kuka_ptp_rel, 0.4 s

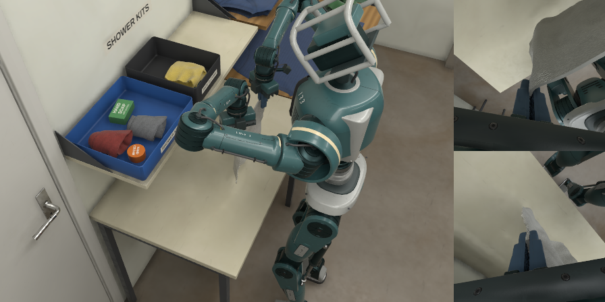R joints 107 40 -104 134 -83 78 -147, 301 -117 1078, 0 0 -100, -85 52 0, 3. L joints 110 25 -109 122 -72 80 -139, 305 86 1075, -12 14 -98, -77 -64 0, 3. Torso joints 500. Base. Camera -107 1062 2255, 28 -59 -76, -91 -41 -1

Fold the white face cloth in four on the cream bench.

R: GRIP(4.0)
L: GRIP(4.3)
